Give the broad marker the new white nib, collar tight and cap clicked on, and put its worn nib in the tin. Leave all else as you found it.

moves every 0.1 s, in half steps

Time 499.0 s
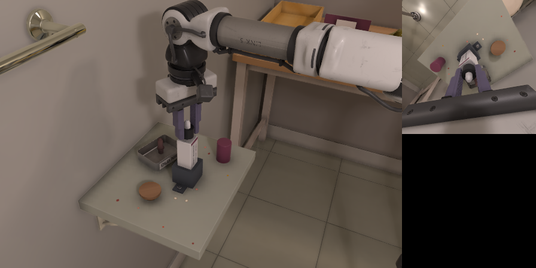C536 R494609397500600501419500442027e571548350

R500506500499594498500
R502506499500618500500
R502506499500624500500
R499506498500624500500
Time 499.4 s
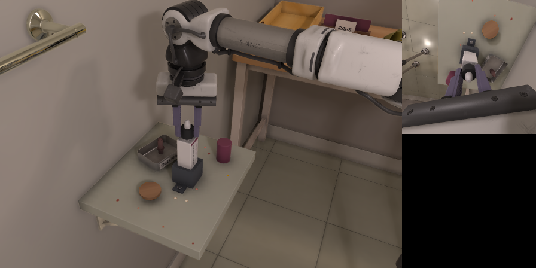C536 R494609397500600501401500512027e571550349

R499506498500620500500
R499506498500592500500
R499506498498562501500
R499506498498546501500
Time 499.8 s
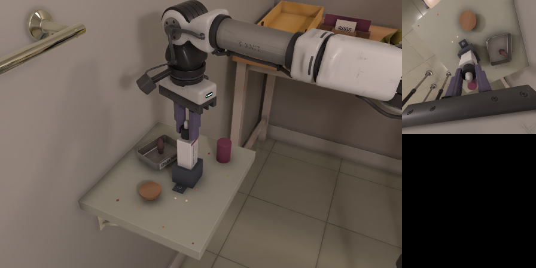C536 R494609397500600500429500571027e570551349

R499506498500542500500
R497506500500542500500
R497506500498548501500
R498506501500574500500
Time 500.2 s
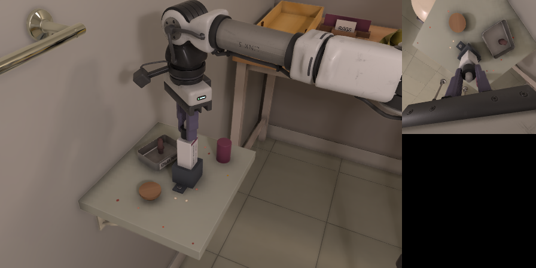C536 R494609397500600500455500589027e570552350

R499506498500604500500
R499506498500622500500
R497506500501624502500
R498506501501624502500
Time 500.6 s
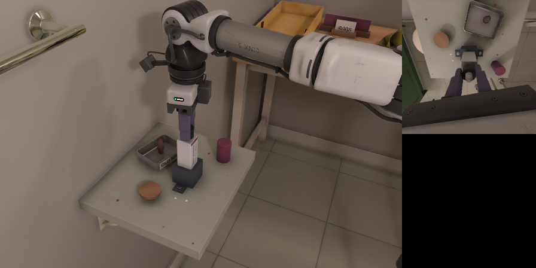C536 R494609397500600500532500595027e570553349

R498506501500626500500
R500506500500626500500
R500506500502624499500
R500506500502624499500
